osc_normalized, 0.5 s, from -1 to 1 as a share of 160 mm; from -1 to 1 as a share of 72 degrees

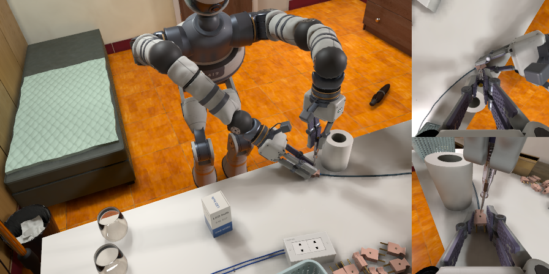R 590 140 27, 51 68 -52, 83 -54 10, 25. L 600 153 133, 0 0 -100, -86 -50 0, 10. Camera 1192 -226 766, -74 11 -66, 24 97 -11

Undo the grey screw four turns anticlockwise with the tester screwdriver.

[0.000, 0.000, 0.000, 0.000, 0.000, 0.000, 1.00, -0.002, -0.005, -0.070, 0.000, 0.000, 0.000, 1.00]
